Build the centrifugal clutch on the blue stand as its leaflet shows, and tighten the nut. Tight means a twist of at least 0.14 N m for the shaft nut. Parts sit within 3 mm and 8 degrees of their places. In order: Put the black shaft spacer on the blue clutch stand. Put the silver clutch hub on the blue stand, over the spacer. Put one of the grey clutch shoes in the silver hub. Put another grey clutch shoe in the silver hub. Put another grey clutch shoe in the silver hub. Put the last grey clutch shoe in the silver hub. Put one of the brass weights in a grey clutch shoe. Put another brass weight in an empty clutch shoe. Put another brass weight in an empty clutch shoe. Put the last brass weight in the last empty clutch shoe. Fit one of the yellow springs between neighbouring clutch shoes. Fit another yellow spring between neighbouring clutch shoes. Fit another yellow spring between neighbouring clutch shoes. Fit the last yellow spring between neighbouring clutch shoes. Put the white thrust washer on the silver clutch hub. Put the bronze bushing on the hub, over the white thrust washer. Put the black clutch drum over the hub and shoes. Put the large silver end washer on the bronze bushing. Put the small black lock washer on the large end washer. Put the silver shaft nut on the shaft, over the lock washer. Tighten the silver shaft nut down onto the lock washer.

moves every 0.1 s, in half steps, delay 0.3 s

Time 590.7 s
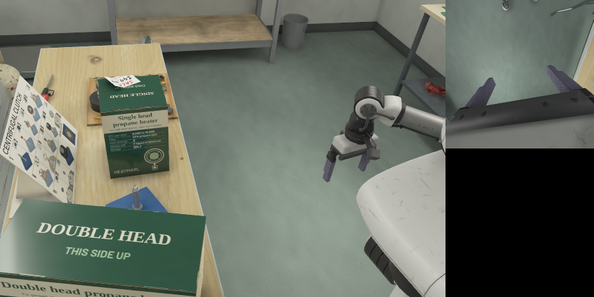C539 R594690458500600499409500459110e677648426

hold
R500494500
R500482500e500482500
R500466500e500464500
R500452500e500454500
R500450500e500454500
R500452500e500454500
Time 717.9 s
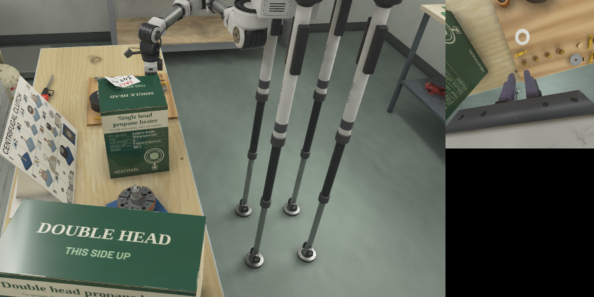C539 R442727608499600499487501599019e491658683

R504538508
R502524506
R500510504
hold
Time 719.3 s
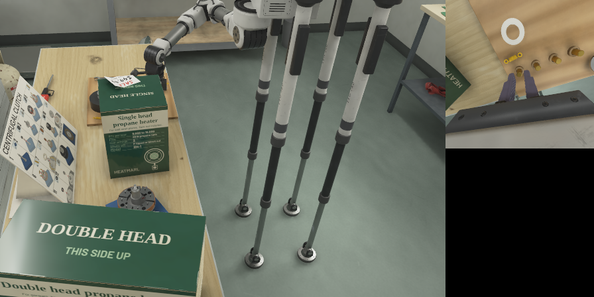C539 R445746610499600499491501600019e493667684

R500512500500500498500
R502510498
R502506500
R500502500
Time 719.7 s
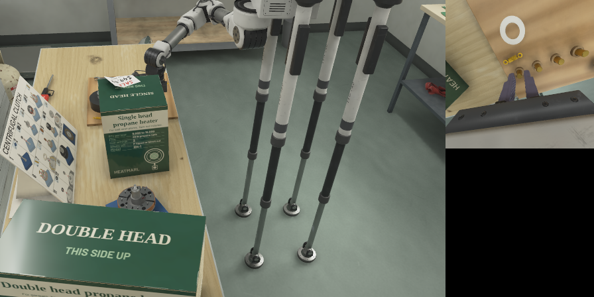C539 R445749610500600499491501600019e493668684

hold
R500500500500500500481
hold
hold
hold
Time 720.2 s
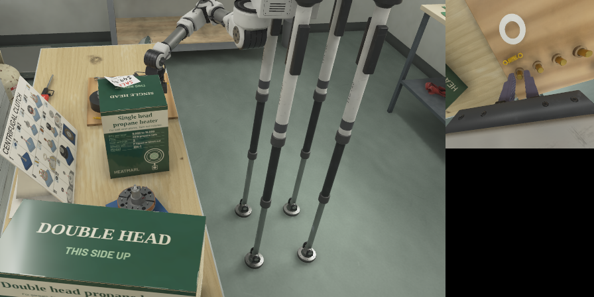C539 R445750610500600499491501600019e493669683

hold
hold
R500490500
R500476500
R500454500
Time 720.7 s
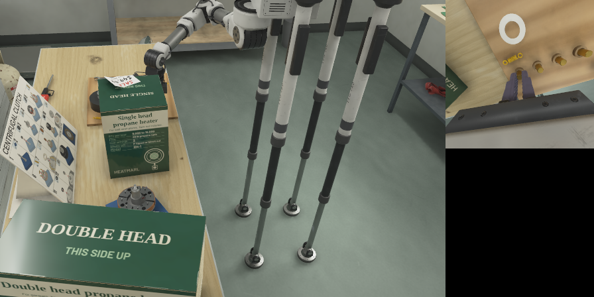C539 R445750610500600499491501600011e493669683

R498434500
R498414498500498500500
R498400494500494500500e500454502
R494392488500492500500
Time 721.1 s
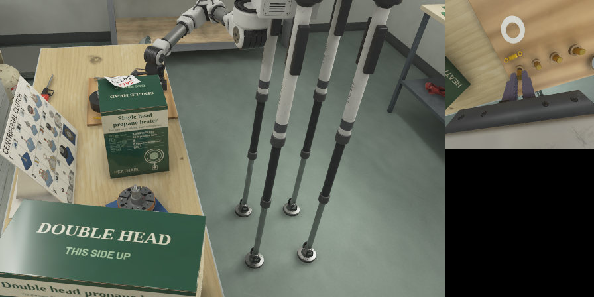C539 R445742610500600499491501600011e493663684

R492390484500492498500
R490392478500492498500
R488394476498492500500
R489394474498492500500
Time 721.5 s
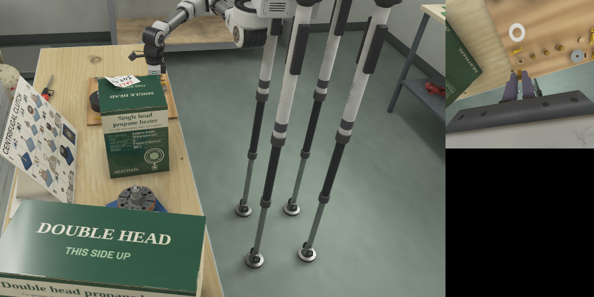C539 R444721609500600499487501599011e492652684

R489392474500492498500
R489392472500492498500
R491394468500492500500e475454473
R495400458500492500500
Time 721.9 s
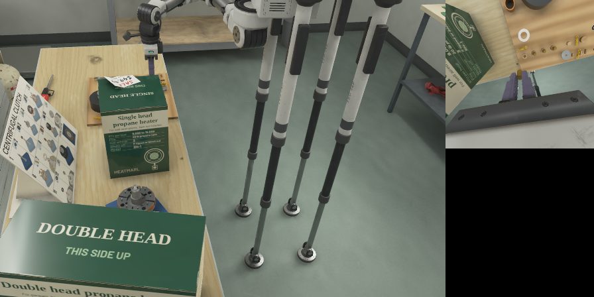C539 R442698604500600499481501598011e488640680

R499410444500492500500
R502438422500492500500
R506468402500492500500
R508488390498492500500
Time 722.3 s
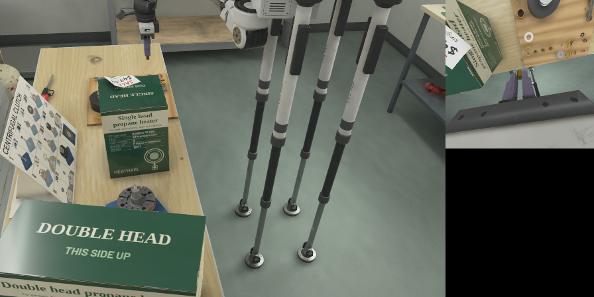C539 R441676596500600499476501597011e481630673

R510496388498492500500
R512500390500492500500
R512500390500492500500
R512500388498492500500
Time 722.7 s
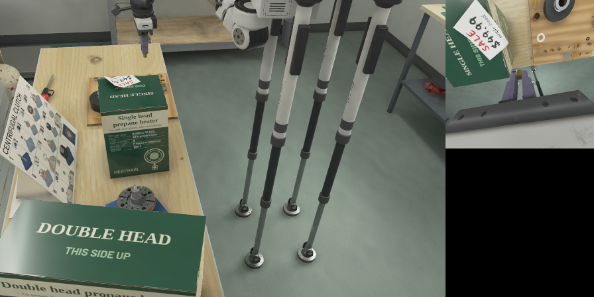C539 R442669575500600500470501595011e468622657

R512500388498492500500e444512403
R512502390500492500500e444528401
R510502390498492500500e456518395
R512502390500492500500e472500395
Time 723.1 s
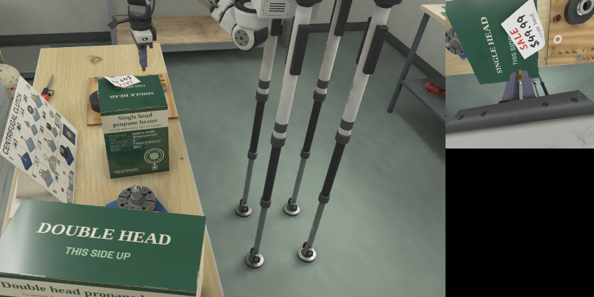C539 R445669551501600500464501593011e456620637

R512500390500492502500e482496394
R512500390498492502500
R510502390498492500500
R510504392500492500500
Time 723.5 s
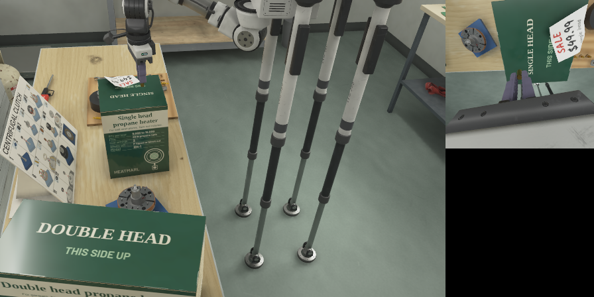C539 R447669527501600500458500591011e449622614

R512510392500492500500
R512526396498492502500
R510544402498492502500
R508560412498492500500
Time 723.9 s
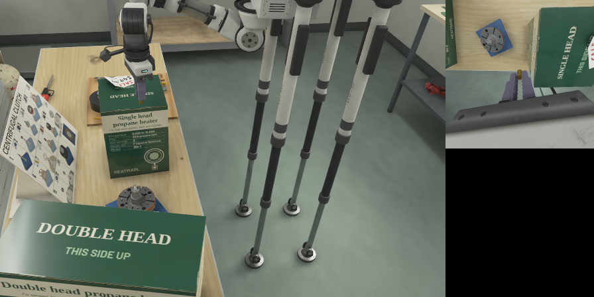C539 R449670504501600500453500588011e449623590

R508574420500492500500
R506582424500492502500
R505584428498492502500
R505588434498492500500
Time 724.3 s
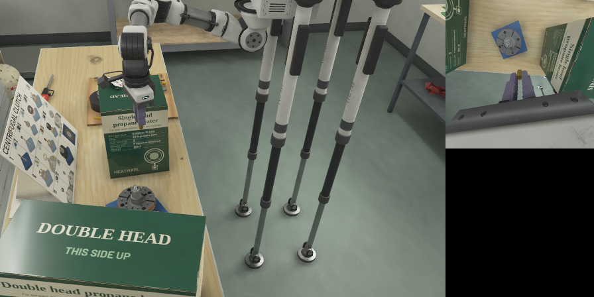C539 R452680483501600500448501585011e452630571

R505594442498492500500
R503602458498492500500
R500606476500494500500
R498600492500496502500
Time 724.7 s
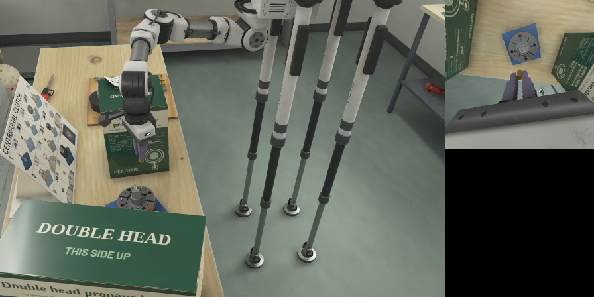C539 R453698468501600500443501582011e456641557

R498590498
R500574500
R500556500
R500538502
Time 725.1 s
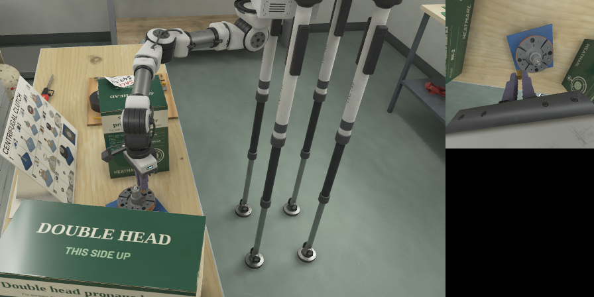C539 R453719463500600500440500580011e458652552

R500524502
hold
hold
hold
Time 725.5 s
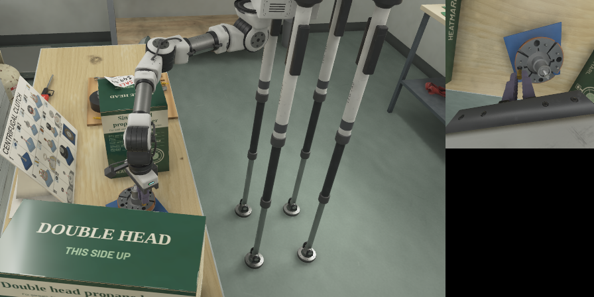C539 R454730463500600500440501580011e458657552

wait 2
R498502500
R498508498
R498512498
R498512498
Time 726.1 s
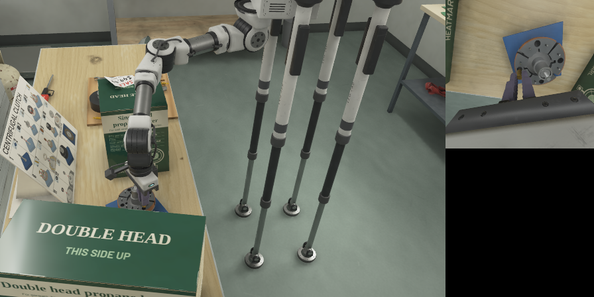C539 R453731463500600499440501580011e458657552

R498512500
R500512500
R500512502
R500512500
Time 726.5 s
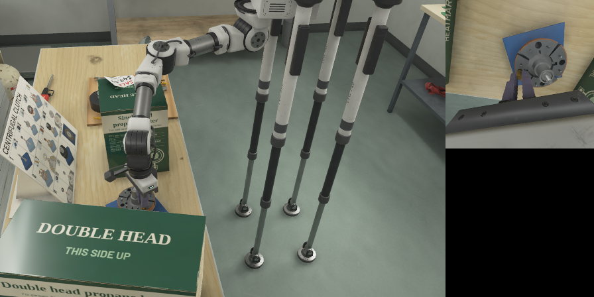C539 R453733463500600499440501580011e458658551

R500512500
R500510500
R500510500
R500510500
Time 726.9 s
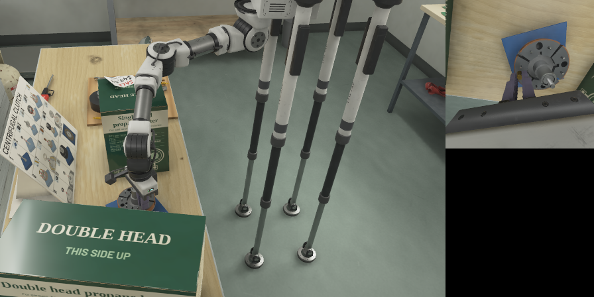C539 R453736463500600499440501580011e458660551

hold
hold
R500504500500500500510
R500504500500500500507
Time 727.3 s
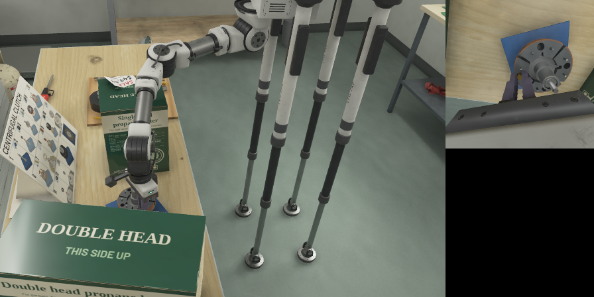C539 R453738463500600499440501580011e459660551

hold
hold
hold
hold
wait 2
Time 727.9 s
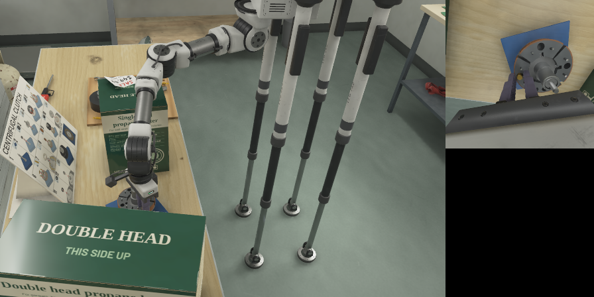C539 R453738463500600499440501580018e459661551

R500490500
R500478500
R500454500
R500434500
R498414500
R498400502500502498500
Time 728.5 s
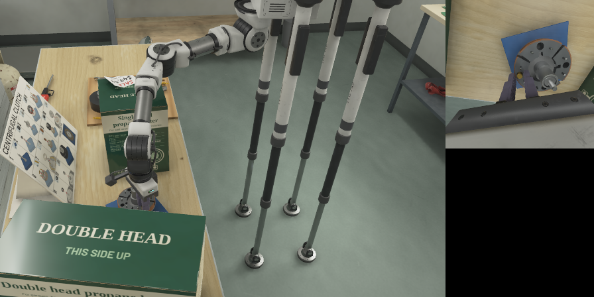C539 R453735463500600499440501580018e458658552

R500392512500506498500
R497394526500510500500
R493402544500510500500
R493412560500510500500
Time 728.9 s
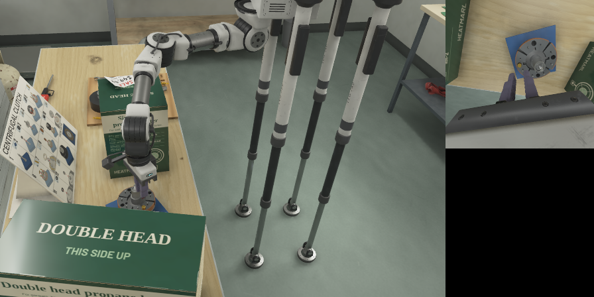C539 R453715464501600499441501580018e457647554

R491418570500510500500
R490420576500510498500
R492422580500510498500
R492428582502510500500e486460578
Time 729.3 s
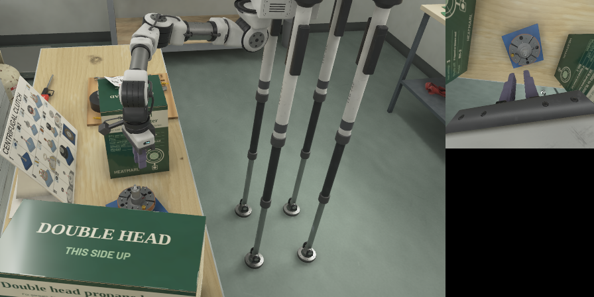C539 R452695474500600499447501585018e452635567

R490440588502510500500e486470584
R488454598502510498500
R488474604500510498500
R488488608500510500500
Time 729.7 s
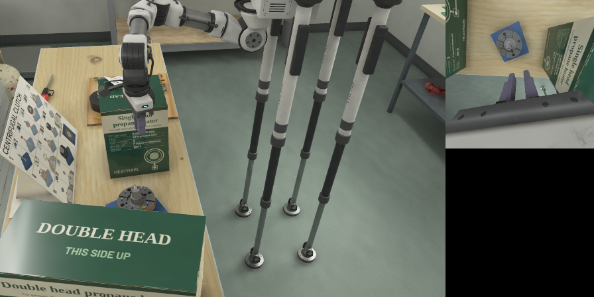C539 R450679491500600499453501588018e449627584

R488496610502510500500
R488498610502510498500
R488500610500510498500
R488502612500510498500
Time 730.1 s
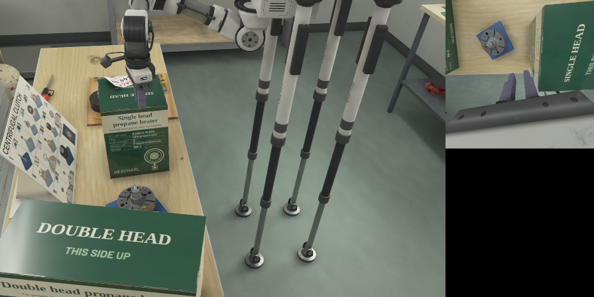C539 R448674514500600499460501592018e448623607

R488502612500510500500
R488500610500510500500e532512603
R488500610502510498500e536518599
R488500610502510498500
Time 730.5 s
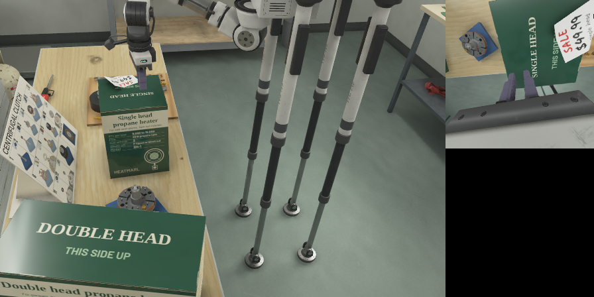C539 R446674538500600499467501594018e453623631

R488502612500510500500
R488502612500510500500
R490500610502510498500
R490502610502510498500
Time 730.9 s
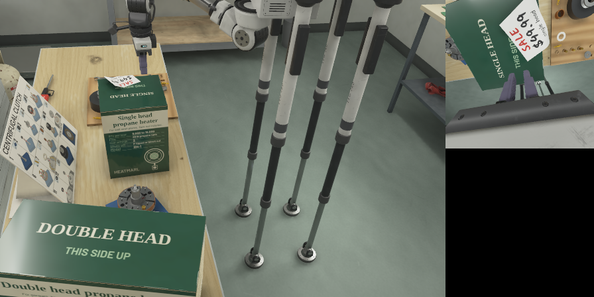C539 R443674561500600499474501597018e462627652

R490512608500510500500
R490526604500510500500
R492552590502510500500
R495576572502510500500
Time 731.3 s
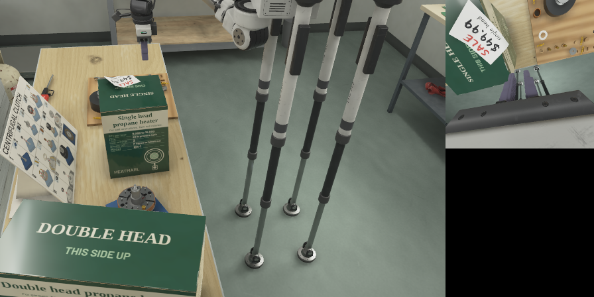C539 R441675585501600499482501598018e477631670

R497592558502510500500e537558537
R499598552502510500500
R501600548502510500500
R501598548500510500500
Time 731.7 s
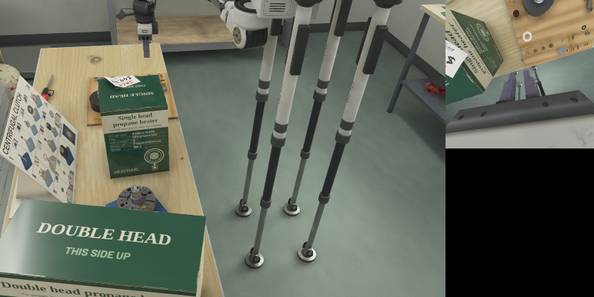C539 R440687603500600499489501599018e487641680

R501598548500510500500
R501598548500512500500
R503598548502510500500
R503596548502510502500
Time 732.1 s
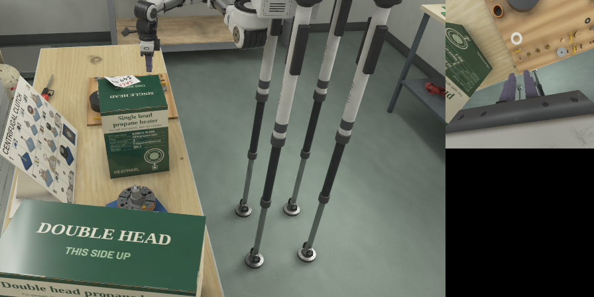C539 R440709613501600499497501600018e495652686

R501590544500510502500
R501580540500508500500
R501564532500506500500e520536502
R502550524500504500500
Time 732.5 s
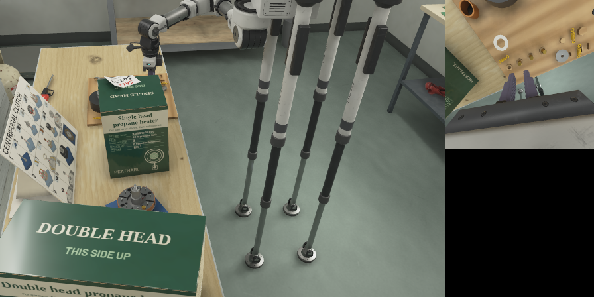C539 R440730623500600499505501600018e503662688

R502534516500504500500
R500520510
R500508506
R500502502
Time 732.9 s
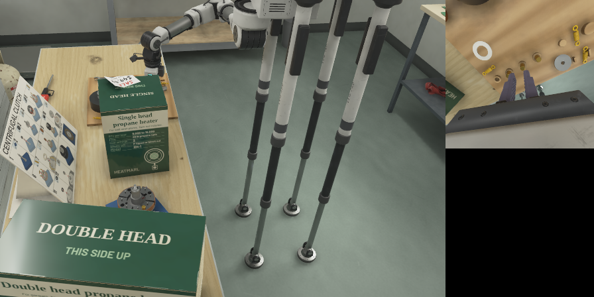C539 R441743630501600499509501600018e506668689

hold
hold
hold
R500502500
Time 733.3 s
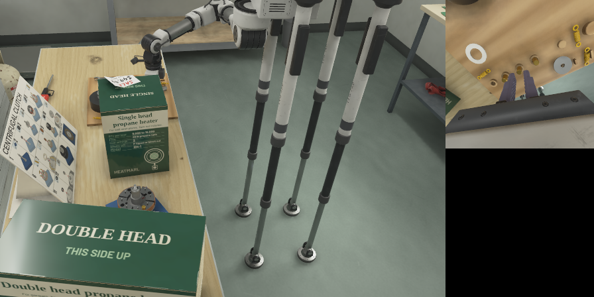C539 R441744631501600499509501600018e507668689

R498506500
R498510500
R500512500
R500512500
R500512500
R500512500
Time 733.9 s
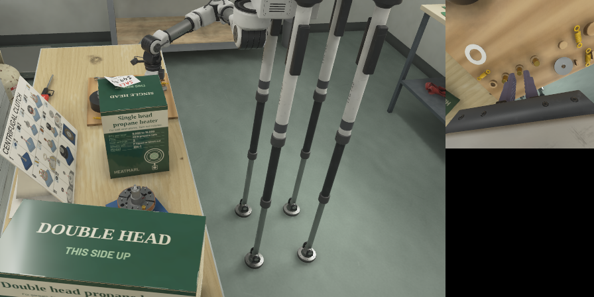C539 R440746631501600499509501600018e506669689

R500512500
R500510500
R500506500
hold
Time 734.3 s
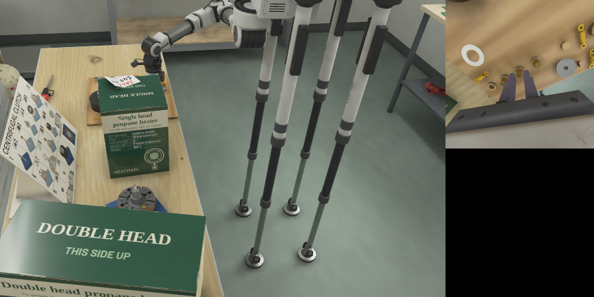C539 R440748631501600499509501600018e506670688

hold
R500500500502500500482
hold
hold
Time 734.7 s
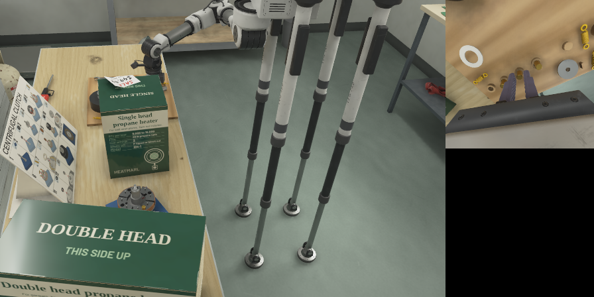C539 R440749631500600499509501600018e506671688

hold
hold
hold
hold
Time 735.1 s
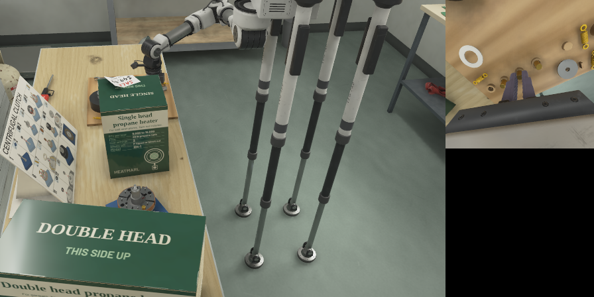C539 R440749631500600500509500600010e506671688

hold
R500490500
R500476500
R500456500
R498436498
R500414494498506500500
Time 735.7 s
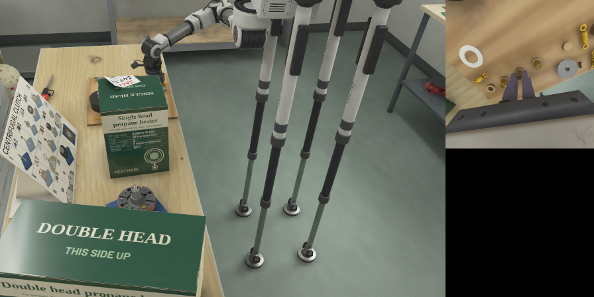C539 R440748631501600500509500600010e506669689

R500398490498510500500e502456504
R500394478500510500500e488456498
R499398464500510500500
R499402452500512500500
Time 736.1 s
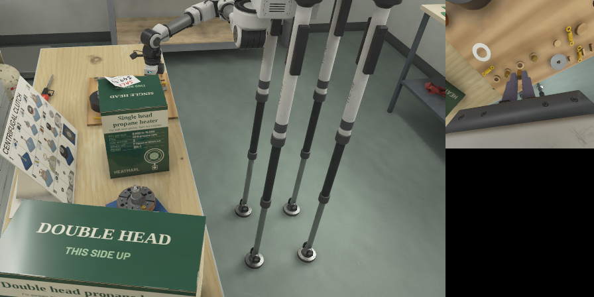C539 R440733630500600499512501599010e507661690

R497402448500512498500
R497404444500512498500
R499404444498512500500
R499404444498512500500
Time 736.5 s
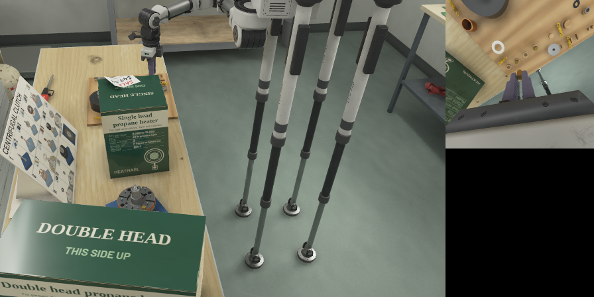C539 R440711622500600500521500598010e500650687

R499404444500510500500
R499406442500510500500
R501412438500512500500
R503424426498512498500e453452455
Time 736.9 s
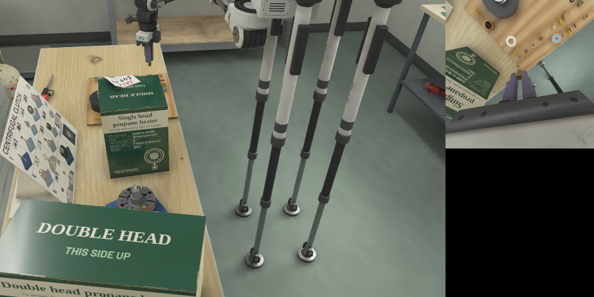C539 R440690610500600499529501596010e491638682

R506442412498512500500e445456445
R510466400500512500500
R512486394500510500500
R512496390500510500500e438474425
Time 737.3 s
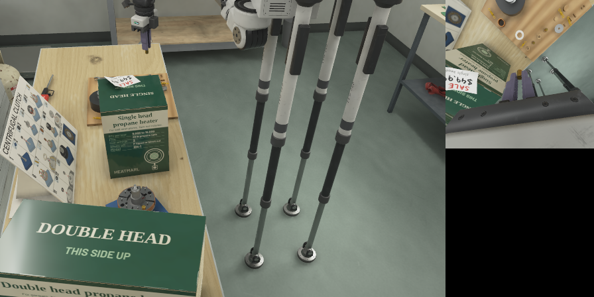C539 R440672595500600499537501593010e481626672

R514500390498512500500e430502421
R514500390498512500500e432504417
R514500390498512500500e442494411
R514500390500512500500e442506407
